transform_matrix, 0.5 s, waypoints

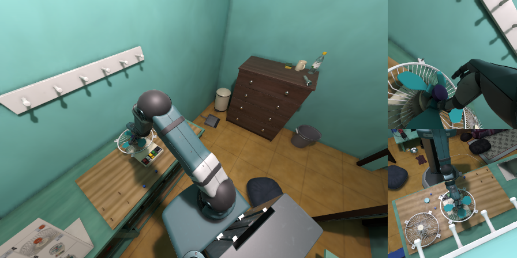R 690 182 971, 33 8 -94, 91 25 33, 47, tips 16 3 124, 15 87 126, 6 44 74. Base. Camera 5 132 1666, 54 -35 -77, -54 -84 0
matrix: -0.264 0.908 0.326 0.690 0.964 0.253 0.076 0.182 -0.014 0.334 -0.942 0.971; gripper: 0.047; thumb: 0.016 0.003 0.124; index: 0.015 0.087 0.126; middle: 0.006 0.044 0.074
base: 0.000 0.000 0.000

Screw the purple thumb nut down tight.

matrix: -0.528 0.836 0.151 0.677 0.816 0.548 -0.182 0.189 -0.236 0.027 -0.971 0.957; gripper: 0.037; thumb: 0.015 0.012 0.125; index: 0.015 0.080 0.126; middle: 0.006 0.044 0.075
